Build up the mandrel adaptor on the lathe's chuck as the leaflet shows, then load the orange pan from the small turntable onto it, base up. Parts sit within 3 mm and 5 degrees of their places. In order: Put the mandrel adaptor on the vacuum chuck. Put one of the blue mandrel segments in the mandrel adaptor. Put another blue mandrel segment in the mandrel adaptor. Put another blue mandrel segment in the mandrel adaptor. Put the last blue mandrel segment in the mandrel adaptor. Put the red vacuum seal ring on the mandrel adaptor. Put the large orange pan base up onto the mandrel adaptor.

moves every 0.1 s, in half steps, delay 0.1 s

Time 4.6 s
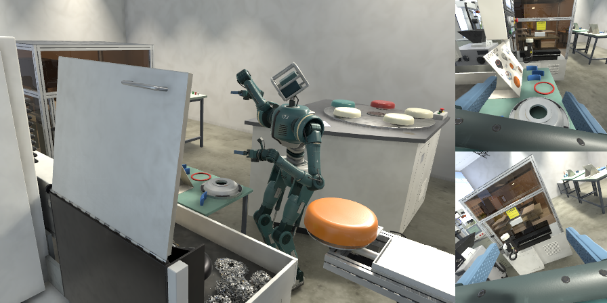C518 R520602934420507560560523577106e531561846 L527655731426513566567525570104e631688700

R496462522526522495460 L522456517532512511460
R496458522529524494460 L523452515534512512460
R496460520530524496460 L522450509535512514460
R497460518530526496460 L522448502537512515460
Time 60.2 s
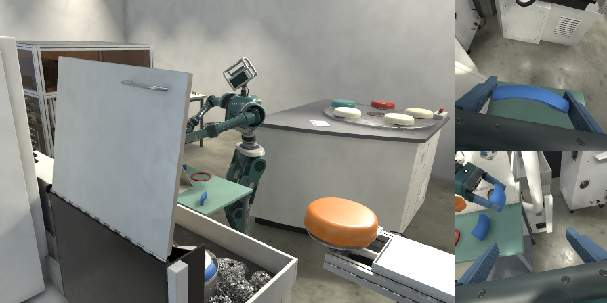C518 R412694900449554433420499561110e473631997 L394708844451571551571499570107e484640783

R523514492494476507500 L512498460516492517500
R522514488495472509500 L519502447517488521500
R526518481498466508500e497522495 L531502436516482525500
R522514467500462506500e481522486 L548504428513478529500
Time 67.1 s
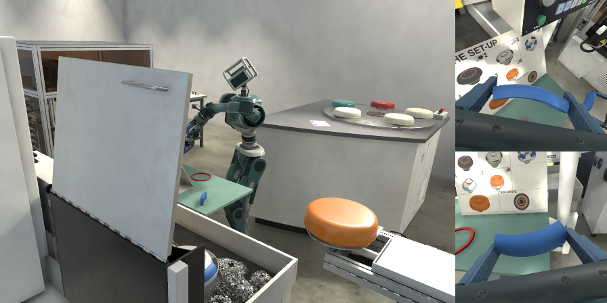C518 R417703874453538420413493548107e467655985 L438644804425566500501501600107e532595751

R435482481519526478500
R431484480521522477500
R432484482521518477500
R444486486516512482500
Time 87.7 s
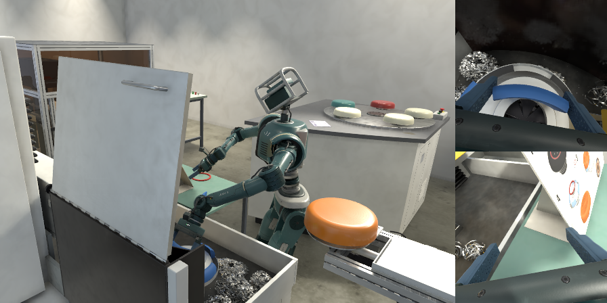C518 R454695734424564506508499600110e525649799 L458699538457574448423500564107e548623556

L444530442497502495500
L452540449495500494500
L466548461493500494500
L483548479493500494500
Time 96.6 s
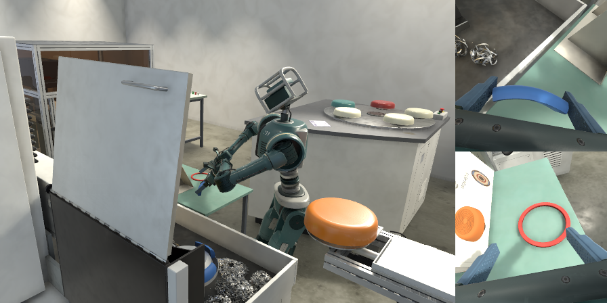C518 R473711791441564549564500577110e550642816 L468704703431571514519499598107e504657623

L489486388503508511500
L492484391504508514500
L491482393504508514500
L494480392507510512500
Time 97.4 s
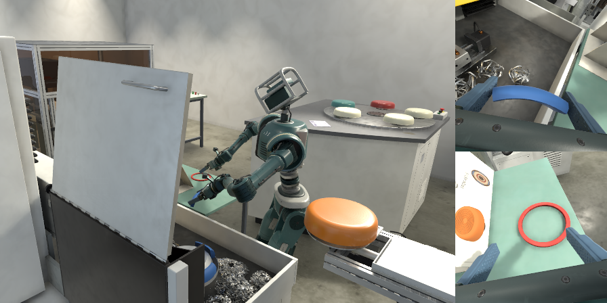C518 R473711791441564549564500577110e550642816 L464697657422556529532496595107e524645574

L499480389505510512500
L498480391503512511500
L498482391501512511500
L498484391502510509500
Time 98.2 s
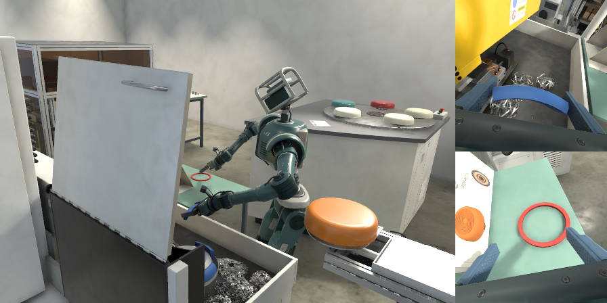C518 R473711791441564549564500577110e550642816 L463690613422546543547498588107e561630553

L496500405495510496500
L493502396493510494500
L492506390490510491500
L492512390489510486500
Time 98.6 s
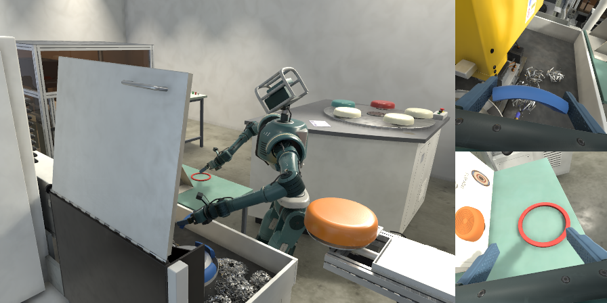C518 R473711791441564549564500577110e550642816 L462690592427550546554500584107e567627552

L491518389487510482500
L489522393485510479500e471520506
Re496494499 L488526399483510479500e458528507
L491528410486508477500
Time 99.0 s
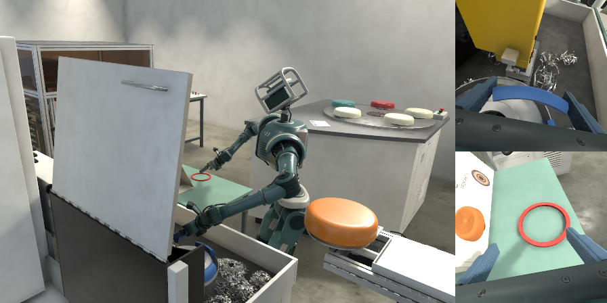C518 R473711791441564549564500577110e550643816 L460693572436562546559501580107e563628553

L493522431489506482500
L494514455491504487500
L496506478
hold
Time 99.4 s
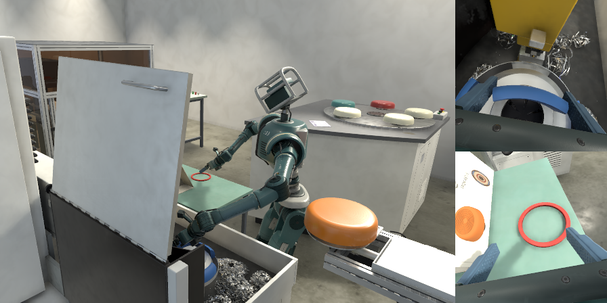C518 R473711791441564549564500577110e550642816 L458698556448573544564499577107e555633555

L500500500
hold
L494502507
L475508522500502500500
L455516539500504500500
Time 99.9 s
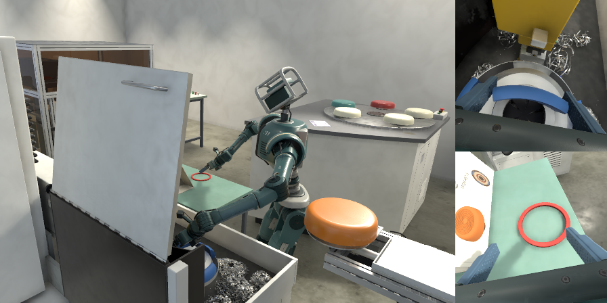C518 R473711791441564549564500577110e550642816 L458699556448574543564500577107e554634555

L438526555500506500500
L435536558502506499500
L446546551505504497500
L461548533506502495500
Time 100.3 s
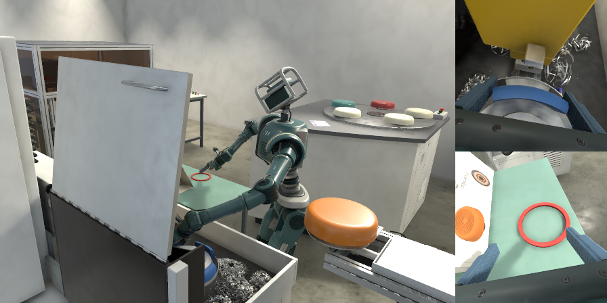C518 R473711791441564549564500577110e550642816 L446704566451574546567499574107e542639560

L481546515506502495500
L492538506503500497500
L498522499
L497506497500496500500
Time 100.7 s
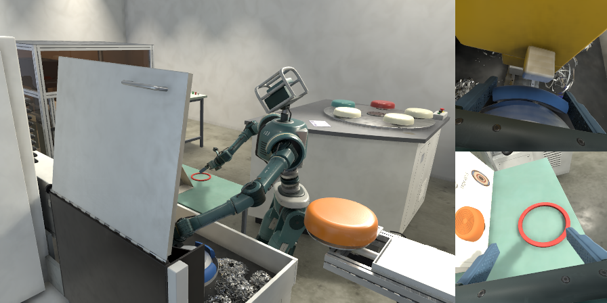C518 R473711791441564549564500577110e550642816 L441714571454574549568494573107e533646568

L497502495500494500500
L497504497498496501500
L501506498494498507500
L502508501491500508500
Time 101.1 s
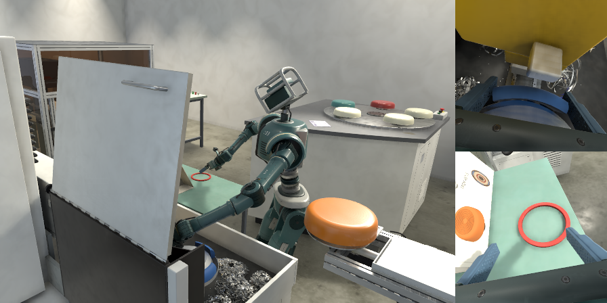C518 R473711791441564549564500577110e550642816 L440715570452574547565494575107e533647568

L502510501492502506500
L502508501494502505500
L502508501
L502508501
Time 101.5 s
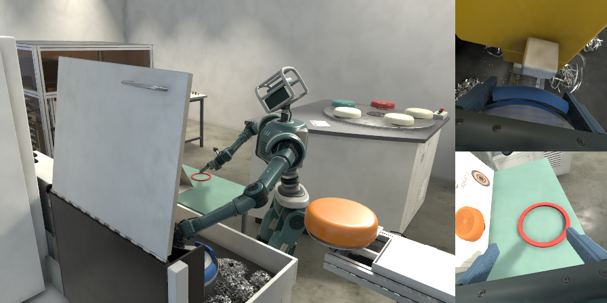C518 R473711791441564549564500577110e550642816 L441716571449574544566501575107e536647566

L502508501498502499500
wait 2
R505500518500506500460 L502504501
R514502539500512500460 L500502500500500500510
R521508562500520500460
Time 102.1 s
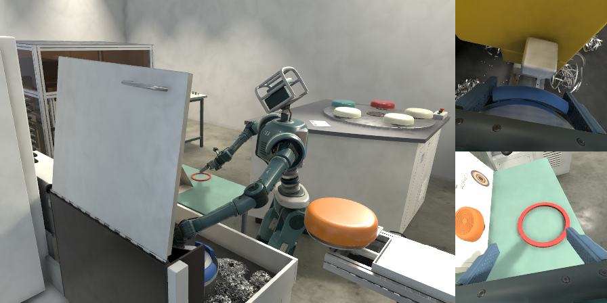C518 R474711792442564550565500576108e550641816 L441716571449574544566501575107e536647566

R524512569500522500460 L499500502
R515510548500516500460
R507504519500506500460 Le506514502
R501500502500500500460 Le509524505
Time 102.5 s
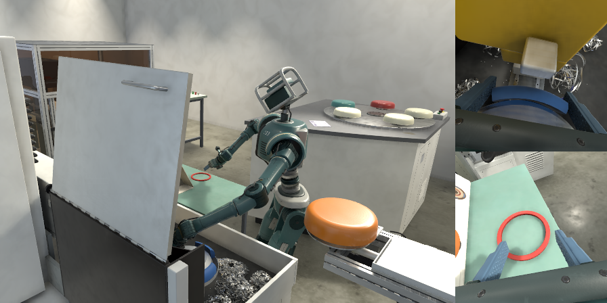C518 R478713804449564557574500567072e554639817 L441716571448573544566501575110e536647566

R501498498500500500467 Le508526507
Le507522506
Le506526508
L500502500e505528510
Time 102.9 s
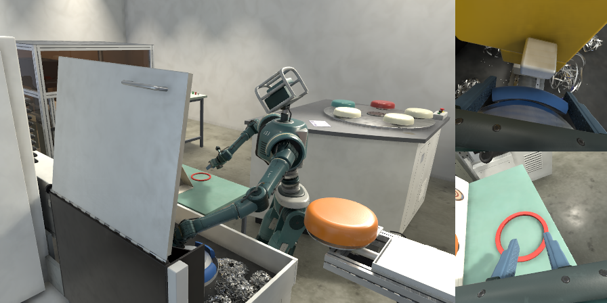C518 R478713805449564557575500566036e554639818 L441716571448573544566501575110e538652567

Le503528511
Le502526513
Le502526515
Le501526517
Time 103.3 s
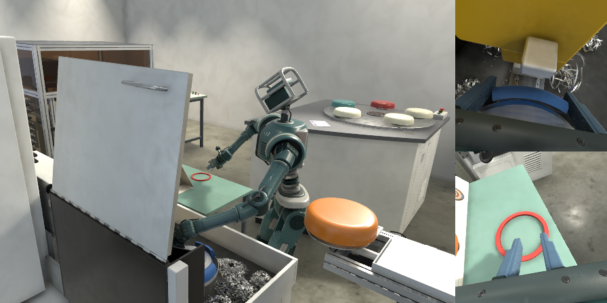C518 R478712804449564557575500566030e554639818 L441716571448573544566501575110e538657569

R500502500 Le499528518
Le496528520
L502502501e496526520
Le493528525
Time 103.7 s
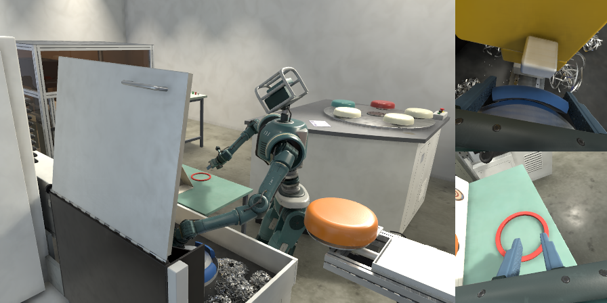C518 R478713805449564557575500566030e554639818 L441716571448573544566501575110e538663573

L499500502e490526526
R501502504 L499498502e491520522
R509510528500508500500 L502476499e504504501
R517520551500516500500 L510450495e517496484
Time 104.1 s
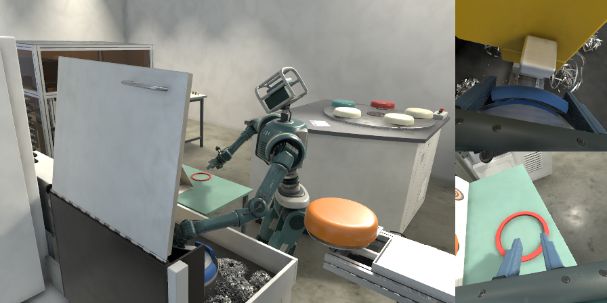C518 R478713805449564557575500567030e554639818 L441716571448573544566501575110e537668578

R518522551500516500500 L528428489501498502500
R514518537500512500500 L546422492505496506500
R509508519 L561436513509490513500
R504502507 L569456537513484518500
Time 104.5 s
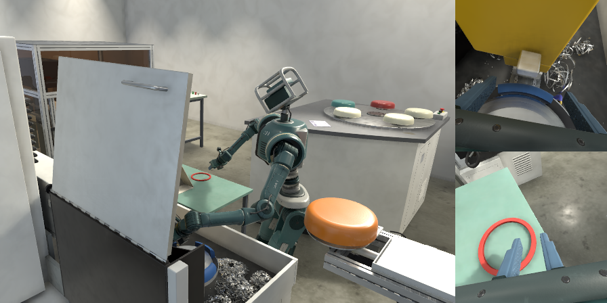C518 R481717814455564562581500559030e555639818 L446703569446572544564502577110e546668573

L571468558514478523500e627544508
L567468571514476525500e625550530
L555474585511474520500e604548543
L539480597508474515500e577544549
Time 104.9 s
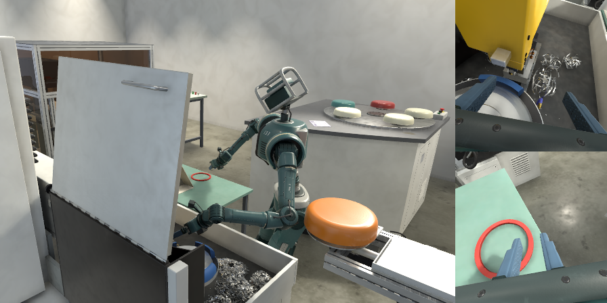C518 R481717815455564562581500558030e556639818 L461694579430559540552504585110e572676573

L517486605504478507500e539540551
L502488609501482498500e501538546
L502498499500500500500
hold
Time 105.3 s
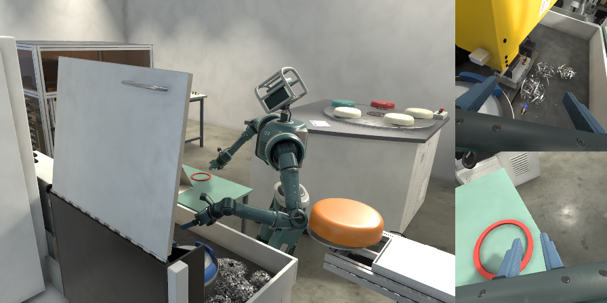C518 R481717815455564562581500558030e556639818 L465692590423553534542504591110e581681579

hold
hold
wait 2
L499498504501502502500
L492488514505506506500
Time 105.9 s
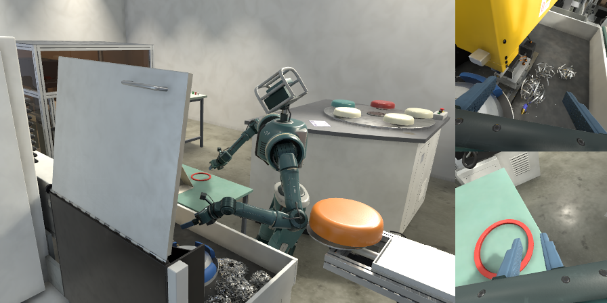C518 R481717815456564562581500558030e556639818 L465691591422554533542504591110e581681579

L483476529507508510500e487498496
L476464541511510514500e484494491
L471450556513514518500e478492491
L469438564517518521500e471492492
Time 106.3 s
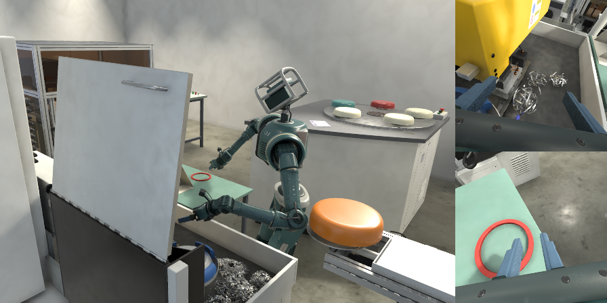C518 R481717815455564562581500558030e556639818 L462686598421545541547502588110e579680578

L469428570520518525500e466490488
L470418575524518526500e462490487
L471406579526520526500e458486486
L475400578528520527500e454482487
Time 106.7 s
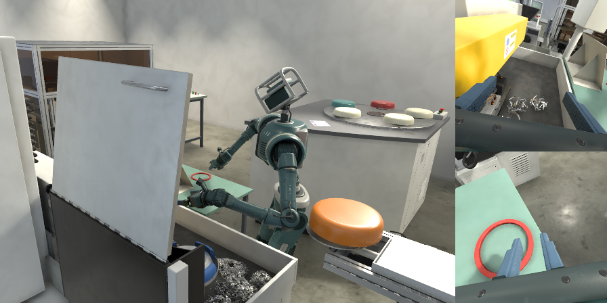C518 R481717815455564563581500558030e556639818 L455670613422524557559499581110e572678576

L478396575532518526500e454478485
L482396568535514523500e454476485
L483398558534512518500e454470485
L484404547535508514500e454468485
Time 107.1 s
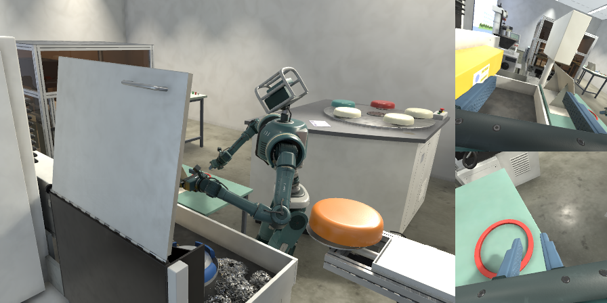C518 R481717815455564563581500558030e556639818 L451648628427496569569492572110e562674572

L481412536535504510500e457464483
L478424527534500504500e459460482
L473438515530496496500e463456483
L468454503529492487500e467456484
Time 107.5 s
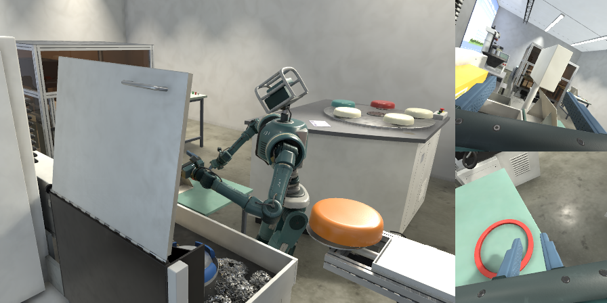C518 R481717815455564563581500558030e556639818 L447631635430476567571478567110e552665568

L462470493526486483500e471454483
L460488486521482477500
L461506478515480471500
L463522470512480466500e487448482
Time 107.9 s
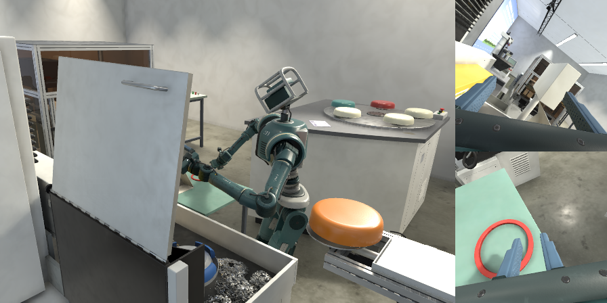C518 R481717815455564563581500558030e556639818 L440625634421475556561460568110e546656565

L465536463509478463500e490450483
L472550461505476460500e494454486
L480558455502476459500e500458485
L491562454500478458500
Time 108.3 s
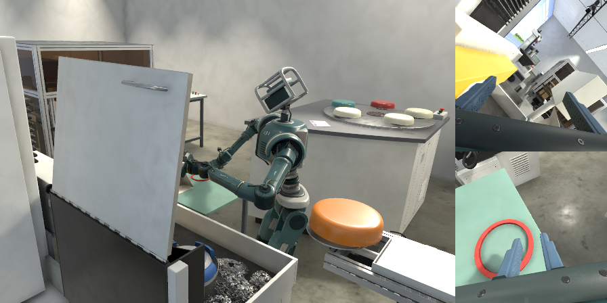C518 R481717815455564563581500558030e556639818 L432632627409494541537442573110e544645562

L497566451498480458500
L506564456497482460500
L515564456497484462500
L520560460496486463500
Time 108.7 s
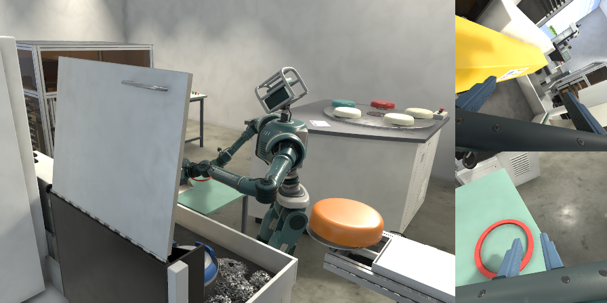C518 R481717815455564563581500558030e556639818 L432648616407526526504437577110e544638559

L523554465497488466500e506474493
L523546469498490470500e506472493
L522538475499492475500
L520530481498494479500
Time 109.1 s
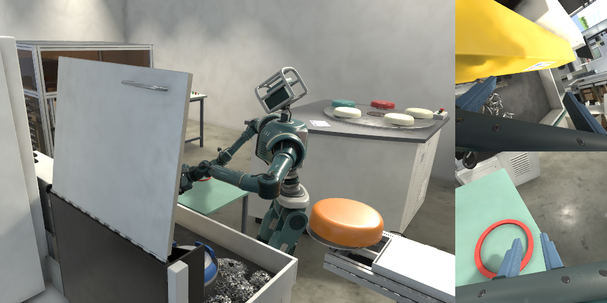C518 R481717815455564563581500558030e556639818 L437659609414548517483440578110e546632557

L515522485498496485500
L511514491498498491500
L506508495
L502502499501500498500
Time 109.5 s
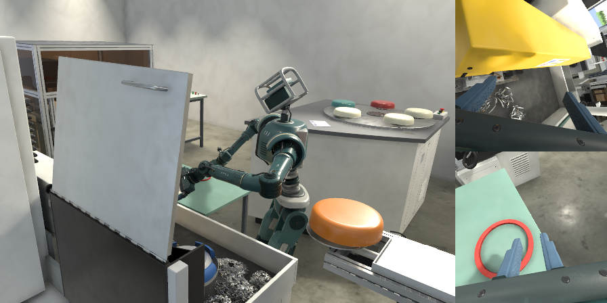C518 R481717815455564563581500558030e556639818 L439663606418556515475443578110e547631557

hold
hold
hold
R488518511
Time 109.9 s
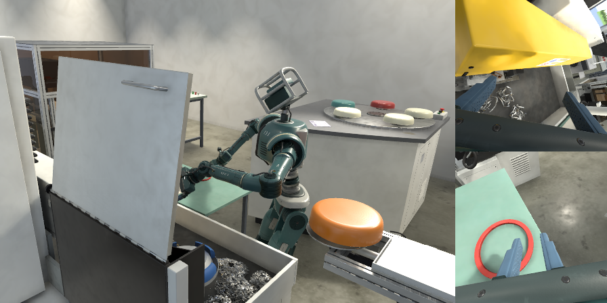C518 R481717815455564563581500558030e556639818 L440663606419556515475443578110e548631557

R477538522
R471552527
R472554525498500499500
R480544517
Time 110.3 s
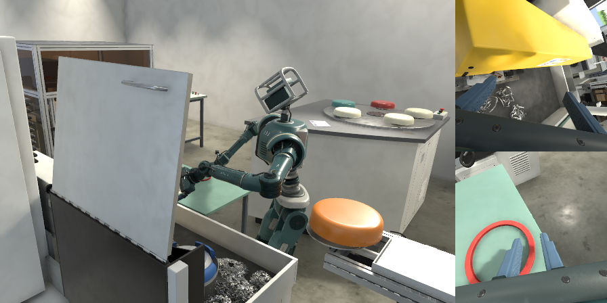C518 R477725819456564563582500558030e553642816 L440663606419556515475443578110e548631557

R491530510
R497516503
R500506500
hold
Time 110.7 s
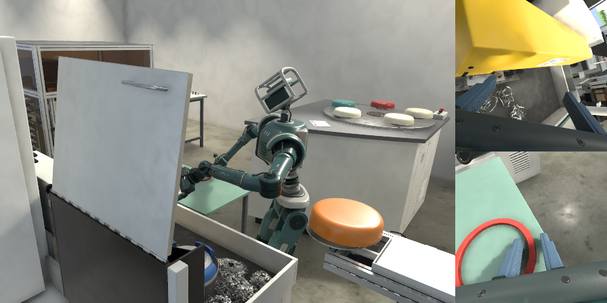C518 R475731821456565562581500558030e550646814 L440663606419556515475443578110e548631557

R502500501500500500470
hold
R500500500
hold
